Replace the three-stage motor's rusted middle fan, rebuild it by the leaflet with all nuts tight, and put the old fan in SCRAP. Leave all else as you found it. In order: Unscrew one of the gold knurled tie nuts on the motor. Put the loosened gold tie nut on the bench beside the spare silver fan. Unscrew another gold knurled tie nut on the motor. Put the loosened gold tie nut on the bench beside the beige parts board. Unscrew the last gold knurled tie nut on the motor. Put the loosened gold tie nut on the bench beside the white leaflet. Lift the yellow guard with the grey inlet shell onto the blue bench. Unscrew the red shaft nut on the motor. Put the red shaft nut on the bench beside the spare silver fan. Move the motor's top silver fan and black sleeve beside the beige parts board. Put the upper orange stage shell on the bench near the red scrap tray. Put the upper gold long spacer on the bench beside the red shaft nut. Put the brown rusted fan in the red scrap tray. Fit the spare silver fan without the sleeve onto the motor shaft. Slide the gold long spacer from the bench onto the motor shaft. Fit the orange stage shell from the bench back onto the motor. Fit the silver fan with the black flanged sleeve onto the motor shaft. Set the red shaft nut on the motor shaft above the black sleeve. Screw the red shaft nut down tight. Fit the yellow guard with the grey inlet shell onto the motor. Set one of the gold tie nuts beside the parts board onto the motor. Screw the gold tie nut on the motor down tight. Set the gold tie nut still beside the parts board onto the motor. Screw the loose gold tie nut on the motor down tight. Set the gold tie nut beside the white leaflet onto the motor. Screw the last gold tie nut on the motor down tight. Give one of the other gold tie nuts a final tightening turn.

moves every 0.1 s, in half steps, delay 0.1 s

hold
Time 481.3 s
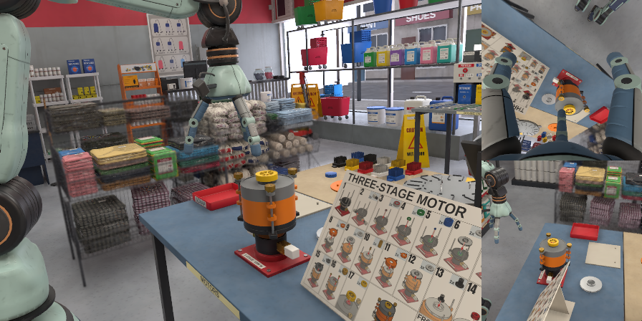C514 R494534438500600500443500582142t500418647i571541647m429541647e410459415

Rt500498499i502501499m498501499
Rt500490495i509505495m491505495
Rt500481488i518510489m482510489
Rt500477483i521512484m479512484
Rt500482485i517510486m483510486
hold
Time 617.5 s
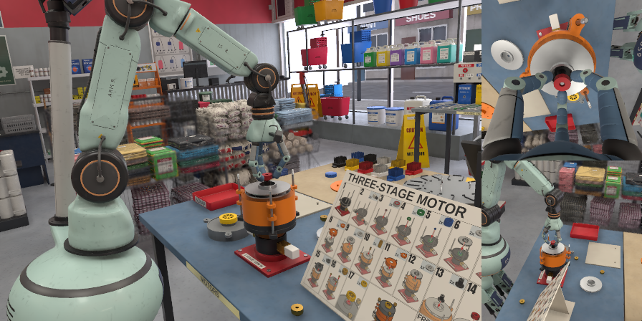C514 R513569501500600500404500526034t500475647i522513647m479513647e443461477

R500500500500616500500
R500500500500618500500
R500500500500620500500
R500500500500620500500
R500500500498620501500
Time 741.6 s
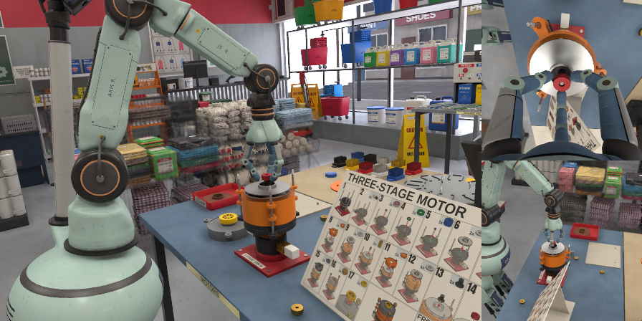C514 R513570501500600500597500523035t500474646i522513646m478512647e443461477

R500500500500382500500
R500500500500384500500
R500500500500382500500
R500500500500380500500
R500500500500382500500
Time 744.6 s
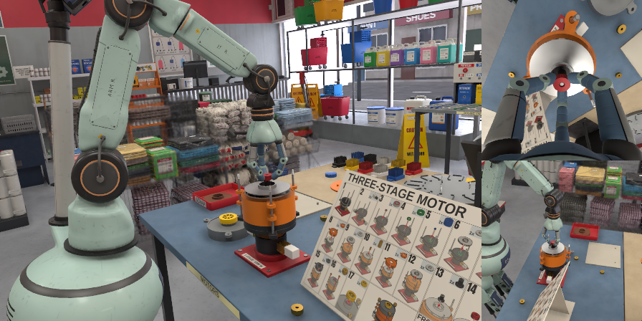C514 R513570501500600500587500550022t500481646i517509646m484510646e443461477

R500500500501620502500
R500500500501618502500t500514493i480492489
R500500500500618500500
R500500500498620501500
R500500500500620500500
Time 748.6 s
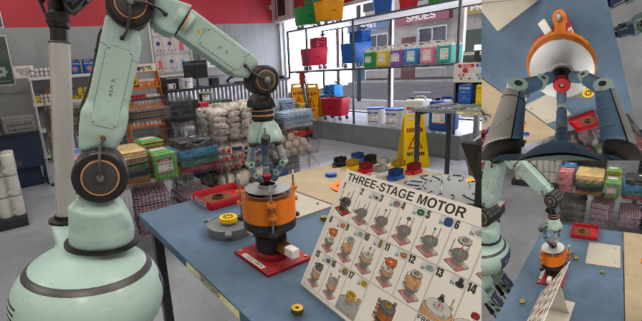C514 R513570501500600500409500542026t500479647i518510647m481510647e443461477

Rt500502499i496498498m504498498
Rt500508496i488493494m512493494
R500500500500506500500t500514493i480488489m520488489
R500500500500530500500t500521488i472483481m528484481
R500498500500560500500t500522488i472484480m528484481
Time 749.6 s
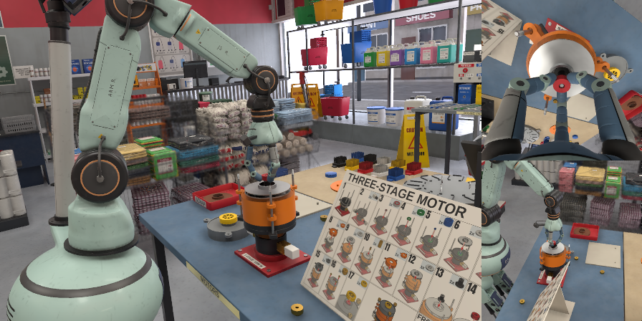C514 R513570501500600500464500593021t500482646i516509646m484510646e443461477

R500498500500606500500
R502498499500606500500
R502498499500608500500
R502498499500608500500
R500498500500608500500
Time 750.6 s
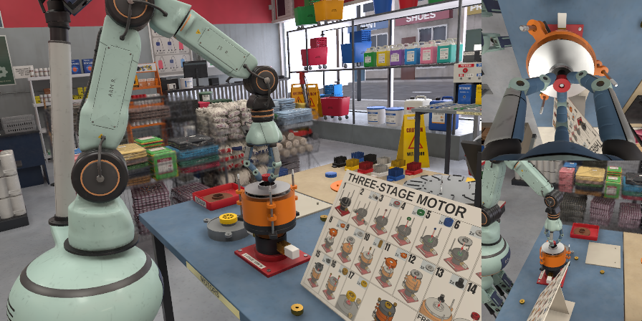C514 R513571501500600500600500494021t500482646i516508646m484510646e443461477

R499498498500582500500
R499498498500566500500
R500498497500552500500
R500498497500538500500
R499498498500528500500
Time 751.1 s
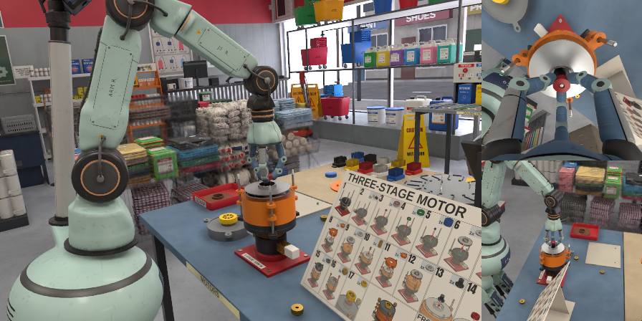C514 R513571501500600500569500428021t500482646i516509646m484509646e443461477

R499498498500514500500
hold
hold
R500498497500520500500
R500498497500536500500
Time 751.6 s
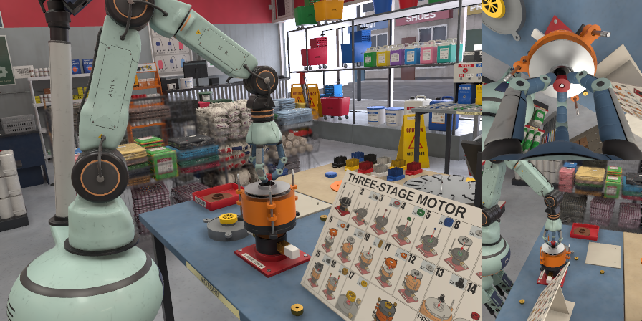C514 R513571501500600500561500420021t500482646i516508646m484510646e443461477

R500498500500526500500
Rt500522488m525482482
hold
Ri470488481m524481482
hold
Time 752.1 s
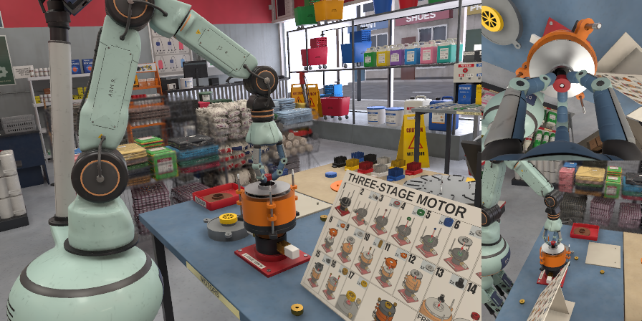C514 R513571501500600500548500412021t500482646i517507646m485510646e443461477

hold
hold
R502496499
hold
Ri469489481m524480482
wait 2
R500496497500520500500
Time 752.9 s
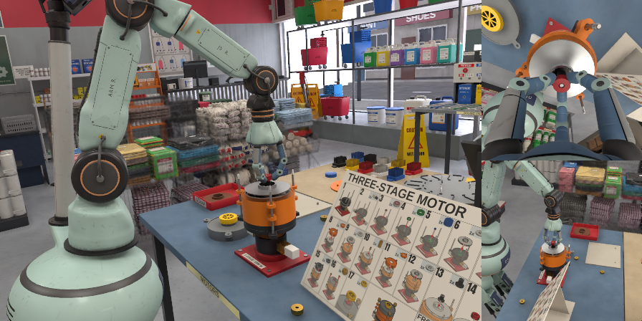C514 R513571501500600500548500412021t500482646i516508646m484509646e443461477

R500496497500536500500
R500496497500528500500
hold
hold
R502496499500522500500
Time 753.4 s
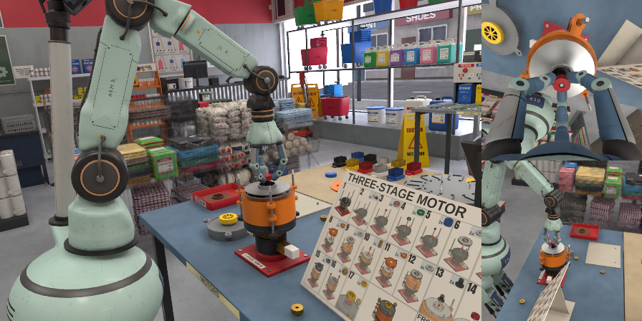C514 R513571501500600500533500406021t500481646i517508646m484510646e443461477

R502496499500538500500
R502496499500528500500t501522487i469490480m523479481
R499498498
Rt501522487i470493481m523476480
hold
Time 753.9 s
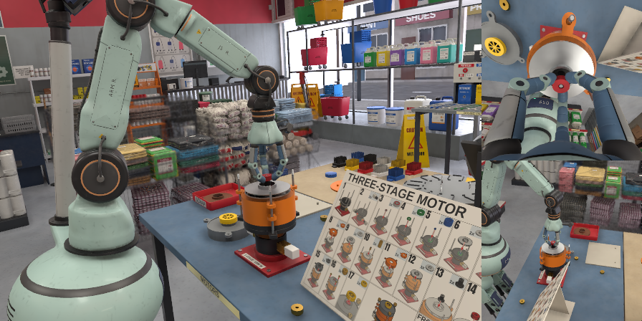C514 R514571501500600500516500401021t500482646i515506646m484512646e443461477

R498498497500504500500t501526484i465490476m529473474
R496496498498520501500t501537472i455482457m540468454
R496496498498534501500t501538470i454482453m542468450
R496498498500528500500m541467450
Rt501538470i453485453m540465450
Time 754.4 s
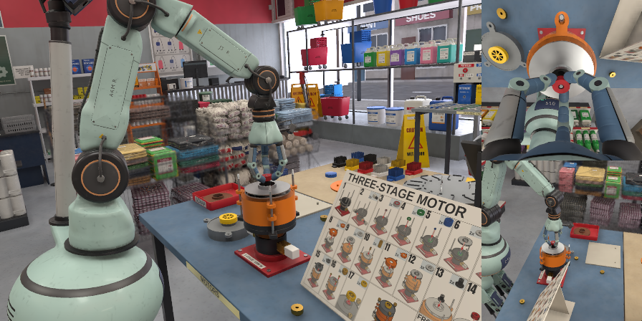C514 R514571501500600500501500400019t500483645i515503645m486514646e444461477

hold
Rt501537471i452487454m538463450
Rt501530480i458486464m537467459
Rt500511495i484495492m514488492
Rt500499500i501500500m499500500
R498496497t500497500i502502500m497502500
Rt500496500i503503500m495502500
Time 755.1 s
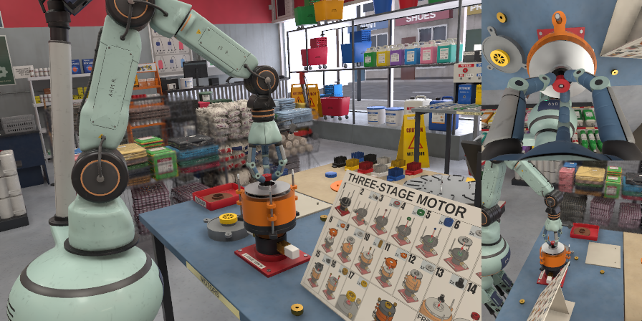C514 R513570501500600500499500400023t500480646i518503646m486515646e443461477

Rt500493500i506508500m492501500
Rt500492501i507509500m493499501
Rt500496501i504508501m495498501
Ri501504500
Rt500501500m499499500
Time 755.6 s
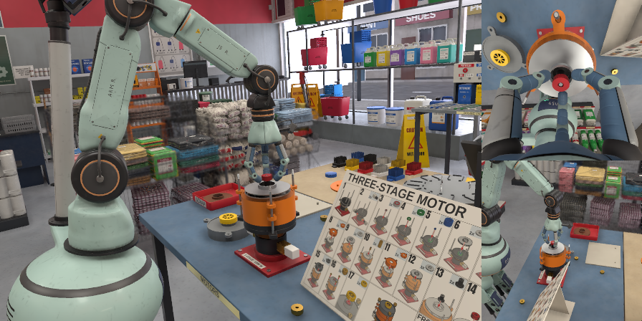C514 R513570501500600500498500400039t500472646i525513646m477515647e443461477

Ri499500500
Rm500499500
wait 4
R498500501
hold
hold
hold
R500488500
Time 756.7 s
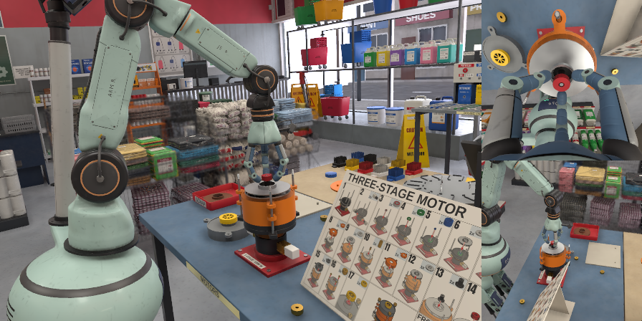C514 R513570501500600500498500400038t500473646i524513646m477514647e443461477

R500474500
R496458505500494500500
R491448514500486500500t500494500i505504500m494503500
R475456537500466500500t500482500i515510500m484509500
R461474558500448500500
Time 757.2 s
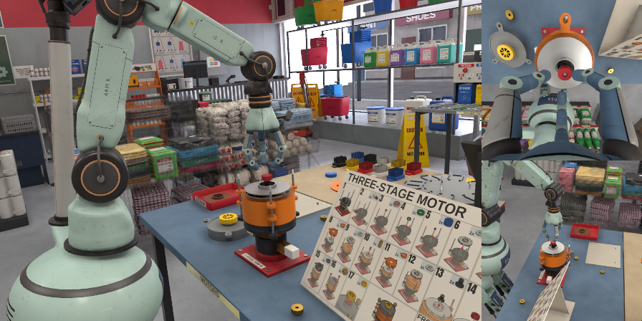C514 R511560505500600500511500401050t500466647i528516647m472516647e437459475

R450494576501432502500i511506500
R446506581501426502500
R445518583501424502500
R446526581501422502500
R448538577501422502500
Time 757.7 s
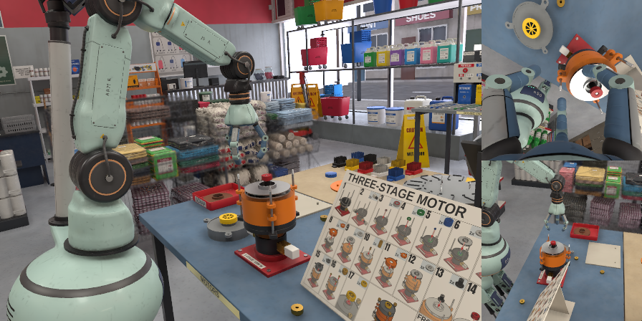C514 R497561524500600500567500426074t500455646i539522647m461522647e435459477

R452550575501422502500
R455564567501422502500
R461574558503424500500
R468584547503424500500
R476592538501422502500
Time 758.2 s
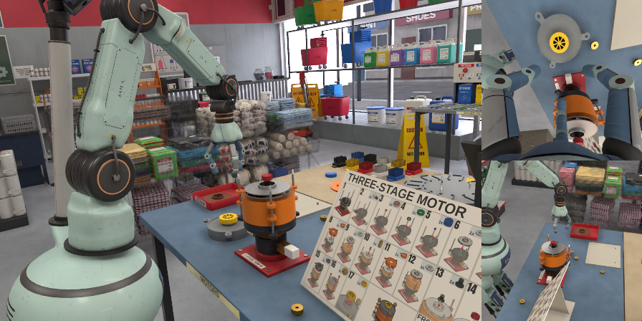C514 R485577543500600500600500491074t500455646i539522647m461523647e440462486

R483594528501424502500
R489592519503432500500
R492582509502448499500
R495568504502466499500
R498546501
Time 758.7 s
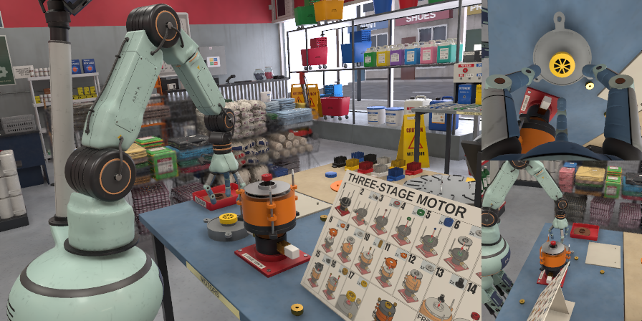C514 R481602548500600500587500549074t500455646i539522647m461523647e450471501

R500526500500496500500
R500512500
hold
R500500500
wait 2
R500512500
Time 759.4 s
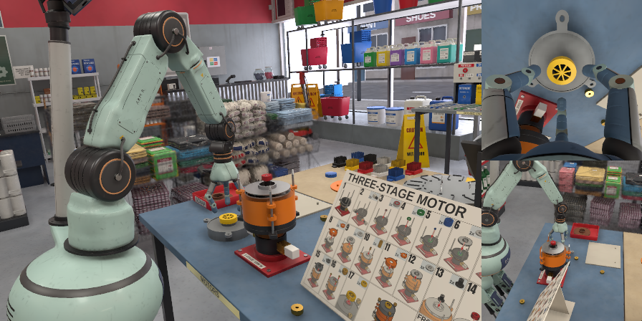C514 R481607549500600500585500553074t500455646i539522647m461523647e453474505

R500524500
R500534500500502500500
R500538500t500505500i496498500m504497500
R500532500
R500522500t500505500i496498500m505497500
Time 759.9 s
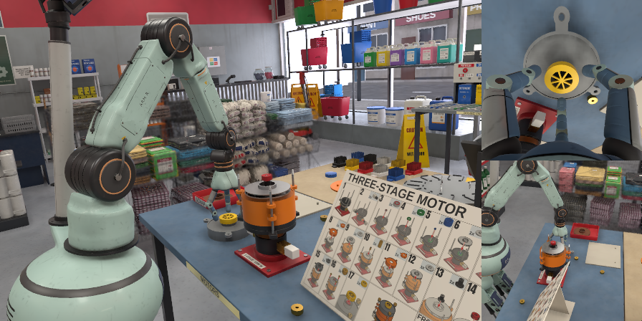C514 R481615549500600500585500552070t500457646i538522647m462521647e456477509

R500512500t500505500i496498500m505498500
Rt500505500i496497500m505498500
Rt500505500i496497500m505497500
Rt500501500i495497500m505497500
Rt500499500i495498500m505497500
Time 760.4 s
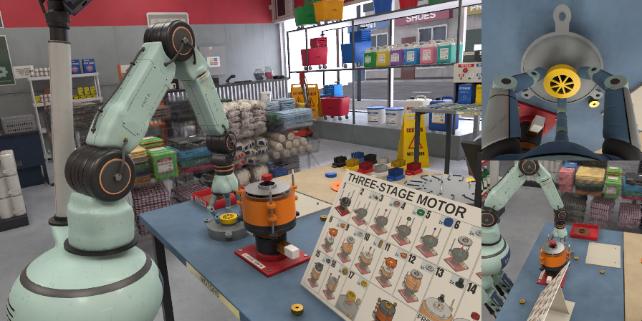C514 R481617549500600500585500552056t500463647i531518647m470517647e457479511

Rt500504499i495498498m505497498
Rt500511497i488493496m513493495
Rt500517495i480489492m520489491
R500498500t500517495i479488492m522488491
R500484500i478488491
R500466500
R500440500
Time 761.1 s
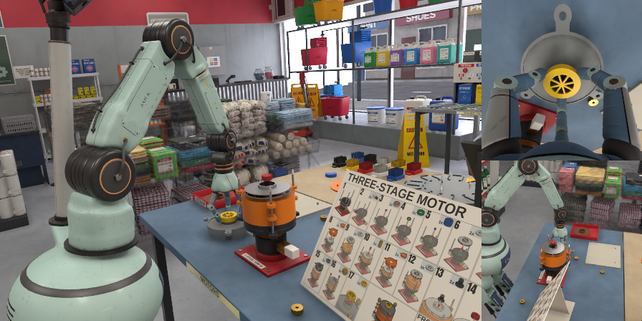C514 R481614549500600500585500552053t500465646i530517646m471517646e457478510

R500414500
R499396498
R499390498
R500388500
R503390500
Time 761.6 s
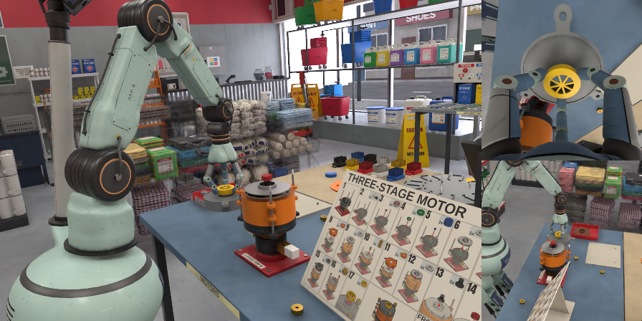C514 R481586548500600500585500552053t500465646i530517646m471516646e444465494

R505390496
R506392491
R511396484
R517400477
R525426463i479489492m521490492
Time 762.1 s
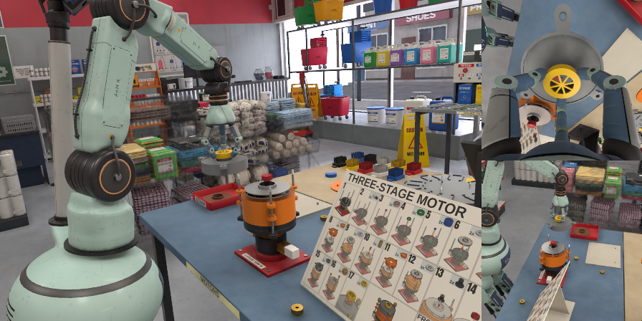C514 R483559546500600500585500552053t500465646i530517646m471516646e436460483

R532456450500498500500
R545480433
R555494420
R559500412
R561500408
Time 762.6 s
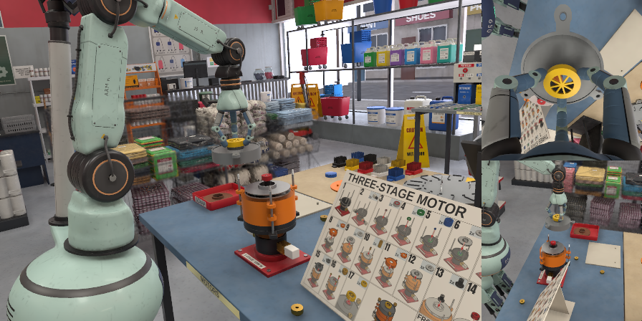C514 R494551528500600501585500553053t500466646i530517646m471517646e432458475

R562500407
R560502411
R553506421
R544508436
R528512458
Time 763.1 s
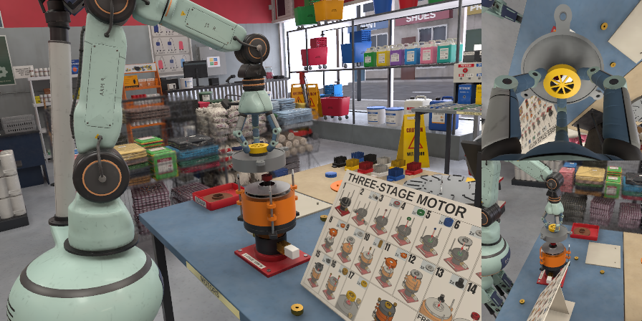C514 R511551504500600500585500553053t500466646i530517646m471517646e435459474

R513516480
R505512494
R502504499500500500500
hold
hold
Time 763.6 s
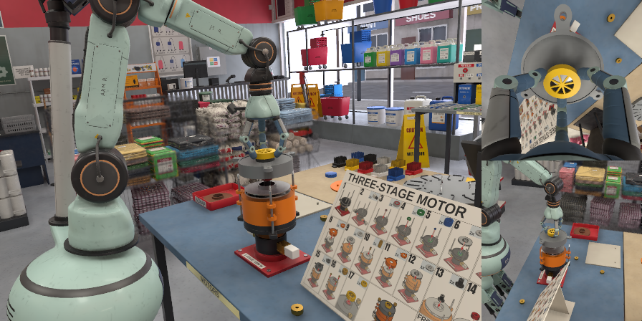C514 R513554501500600500585500553053t500466646i530517646m471517646e436459475

R500512500
R500528500500498500500
R500536500
R499534498
R499532498
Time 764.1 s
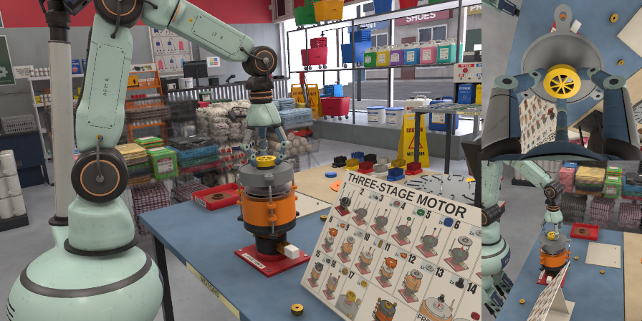C514 R513561501500600500584500554053t500466646i530517646m471517646e439460475

R500528500
R500526500
R499526498
R500522500i479489492m522490492
R498516501t500512497i484492495m517493495
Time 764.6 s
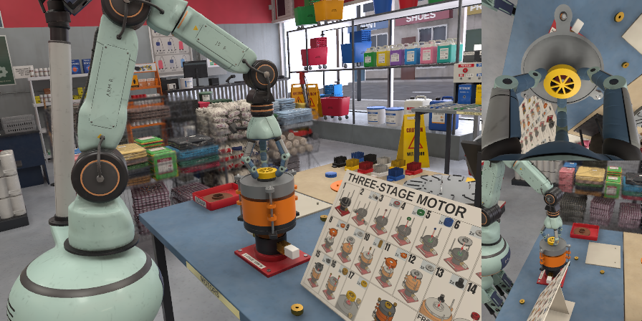C514 R513568501500600500584500554052t500466646i530518646m471517646e442461476

R497508500t500504499i494497499m506497499
Rt500499500i501500500m499500500
R500500500t500496500i503501500m497501500
Rt500494500i504501500m496502500
Rt500490501i507503500m492504500
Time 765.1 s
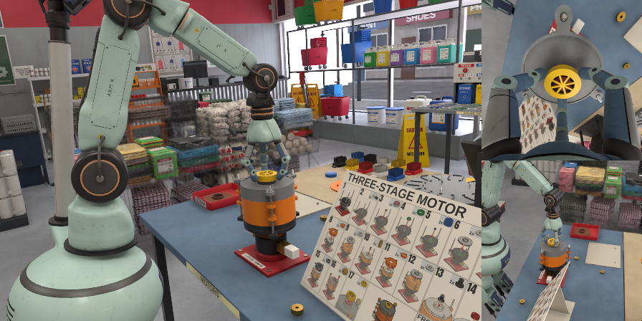C514 R513569501500600500584500554059t500463646i533520647m468519647e442461477

Rt500493501i505503500
Rt500496500i503502500m495502500
hold
hold
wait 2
R500486500
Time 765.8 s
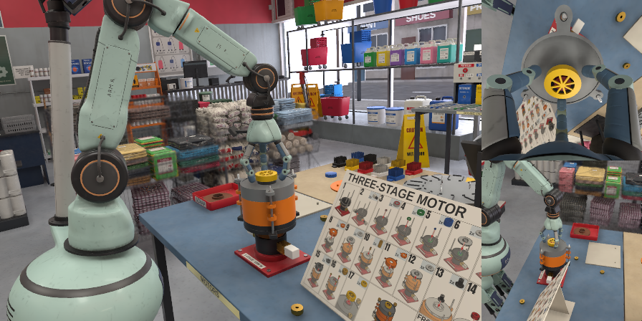C514 R513569501500600500584500554072t500456646i538522647m462522647e442461477

R501472502
R505462506500496500500
R512462516500492500500t500506500i495497500m505497500
R533474540500480500500t500512500i490494500m511494500
R556488563500468500500t500512500i490494500
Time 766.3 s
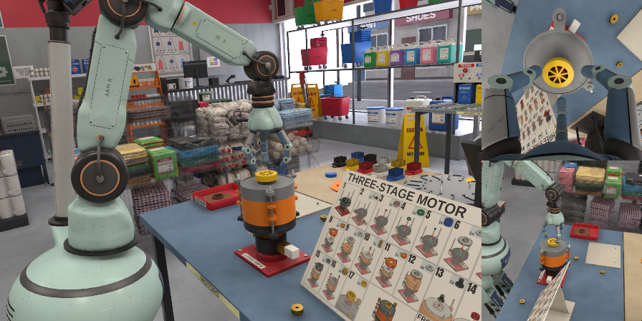C514 R516561505500600500580500560063t500461646i534520647m465520647e443461477

R568500576500460500500t500512500i489494500m511494500
R570508582500454500500t500503500i496498499m504498499
R569514583500452500500t500508497i489494496m511494496
R570520582502452499500t500502499i497498499m503498499
R569528581502452499500t500508498i491494497m510494497
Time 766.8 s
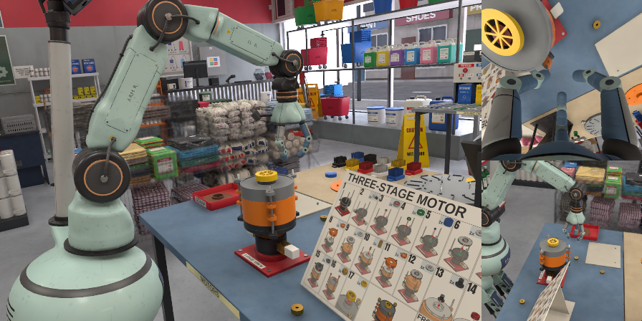C514 R533562525499600499552501585036t500473645i522513645m478513645e458469486

R568538579502450499500t500499501i500500501m500500501
R566550576502450499500t500506499i492496498m508495498
R561558569502452499500t500497502i505503503m495503503
R556570563502452499500m495503502
R548580556503452498500
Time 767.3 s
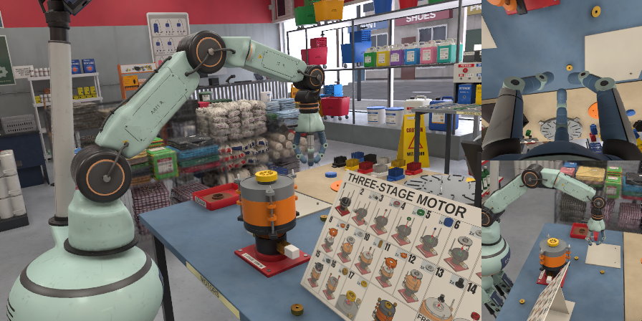C514 R550575546499600499508501600029t500476646i519511645m481511645e478488500

R541590547503452498500
R534598537502452499500
R526604528502454499500
R517602519502458499500
R511592511502468499500
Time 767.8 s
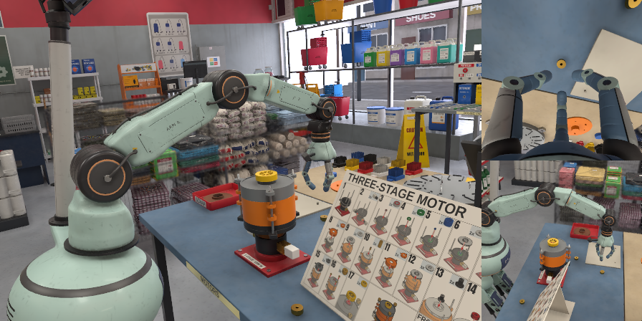C514 R559601557499600500464500593038t500473647i523514647m477514647e490512510

R506578505500480497500
R504552502500492497500
R500532500
R500514500
hold
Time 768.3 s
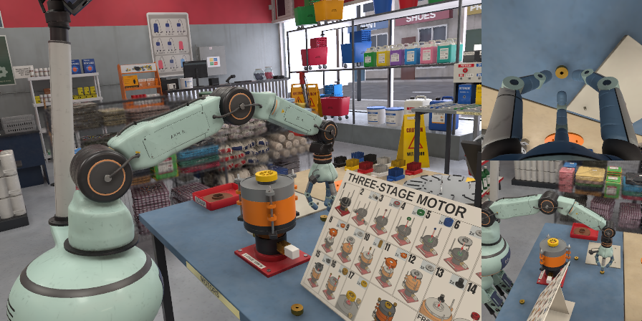C514 R561617558500600500452500588038t500473647i523514647m477514647e493523513

hold
hold
hold
R500510500
R500522500
R500532500
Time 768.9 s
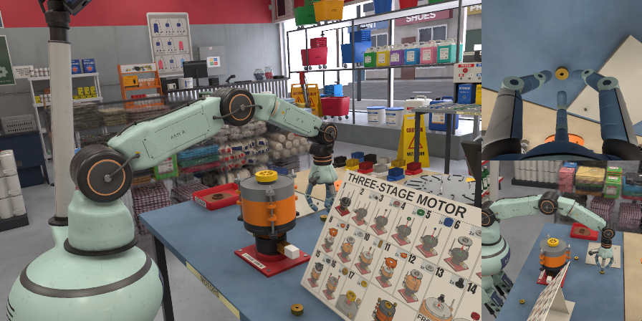C514 R561619558500600500452500588038t500473647i523514647m477514647e493525513

R500538500t500505500i495497500m504497500
R500534500
R500520500t500505500i495497500m504497500
R500510500t500505500i495497500m505498500
Rt500505500i495497500m504498500
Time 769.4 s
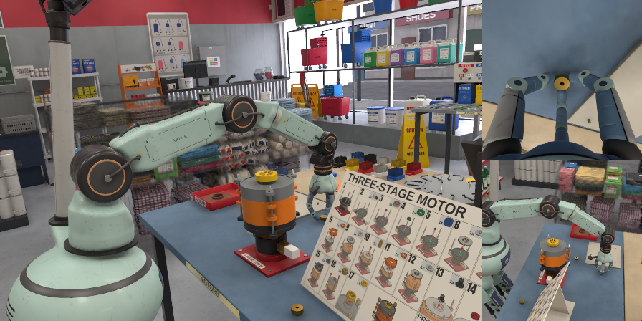C514 R561626558500600500452500588028t500479647i519511647m480511647e494529513

Rt500505500i495497500m505498500
Rt500501500i498499499m501499500
Rt500506497i491494495m508495496
Rt500512494i484490490m516491491
Rt500517491i479487487m521488487
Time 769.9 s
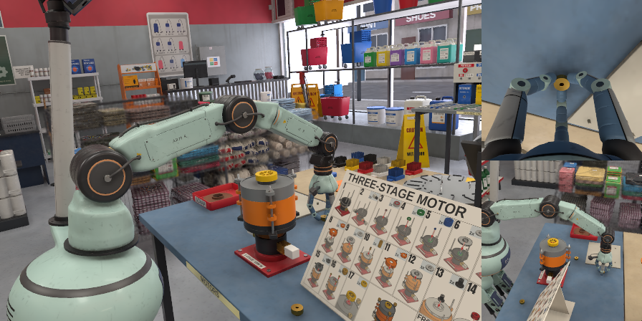C514 R561626558500600500452500588021t500482647i515509647m483509647e494529513

Rm520489488
R500498500i480488488
R498486501
R498470501500498500500
R499442498500492500500
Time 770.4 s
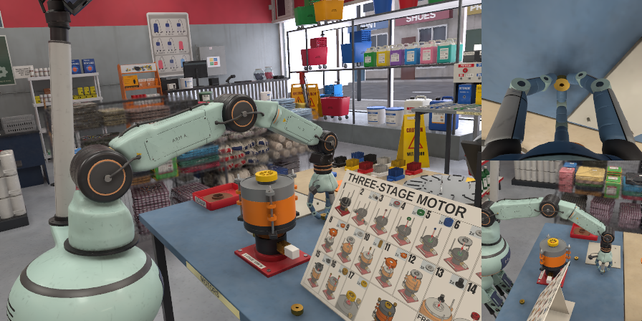C514 R561623558500600500452500588019t500483646i515509646m484509646e494527513

R498416494500484500500
R496402491500474500500
R490398487501466502500
R485396481501462502500
R481396472500458500500
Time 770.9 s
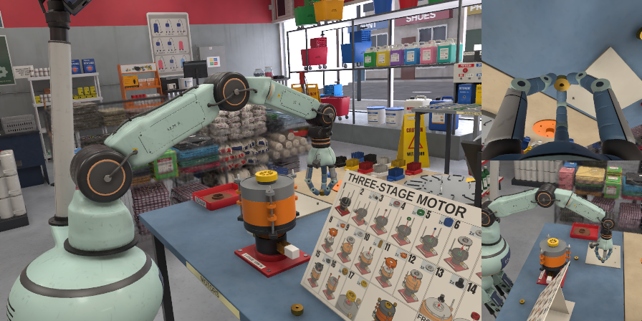C514 R559600556500600501434500575019t500483646i515509646m484509646e490513510

R475404461498460501500
R469410453498460501500
R463418445500460500500
R459426436500460500500
R451438426498458501500
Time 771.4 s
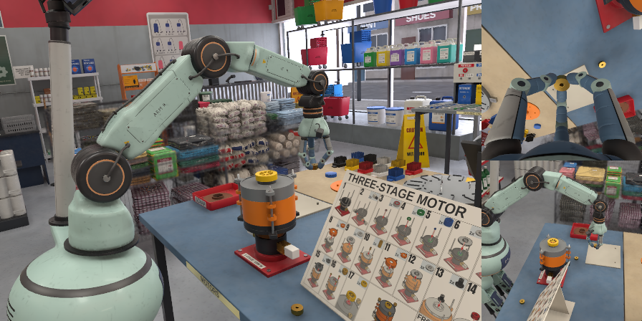C514 R550573541501600501409500540019t500483646i515509646m484509646e477487499

R449452420498460501500
R447464417498462501500
R446474416498464501500
R450484425498472501500
R458492439498482501500
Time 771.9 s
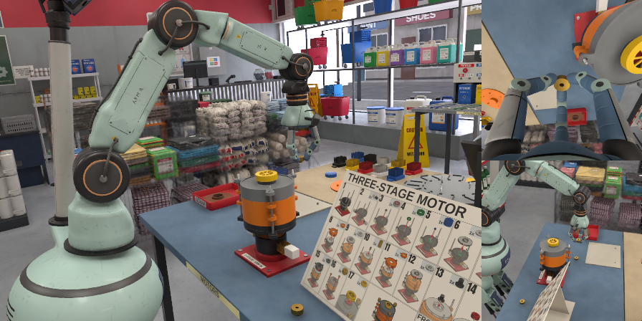C514 R536564519500600500400500507019t500483646i515509646m484509646e461470486

R473498458
R485500477
R494500489
hold
hold
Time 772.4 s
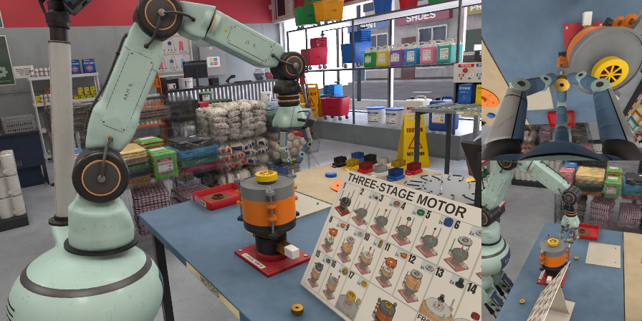C514 R532563513500600500400500504019t500483646i515509646m484509646e457467483

hold
R500508500
R501514502
R501520502
R500522500
R499520498
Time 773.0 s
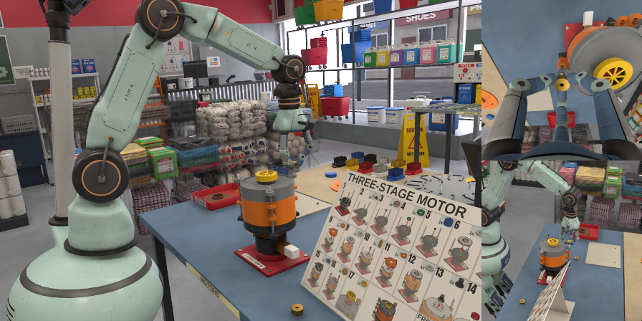C514 R532567513500600500400500504019t500483646i515509646m484509646e458468483

R500516500500504500500
R500508500500530500500
R500502500500560500500
R500502500500588500500
R500502500500608500500
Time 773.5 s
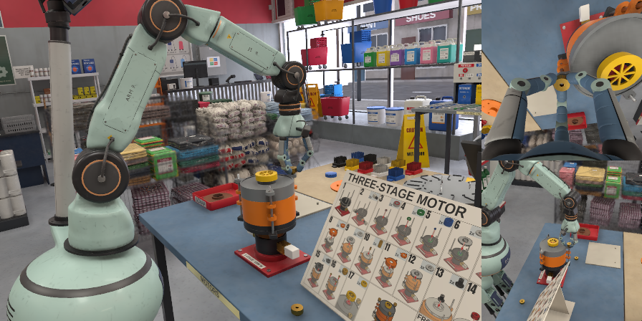C514 R532569513500600500404500527019t500483646i515509646m484509646e459469484

R500502500500618500500
R500502500500620500500
R500502500500618500500
R500502500500620500500
R500502500500620500500
